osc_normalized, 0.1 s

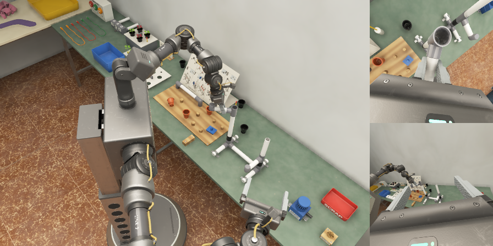R 479 -429 1411, 51 85 -11, 85 -52 -7, 110. L 528 233 1071, 29 -23 -93, -30 -94 13, 24. Base. Camera 149 -856 2294, 10 64 -76, 99 -15 0

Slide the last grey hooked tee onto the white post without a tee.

[0.000, 0.000, 0.000, 0.000, 0.000, 0.000, -1.00, -0.003, -0.017, -0.087, 0.002, 0.006, 0.073, 1.00, 0.000, 0.000, 0.000]
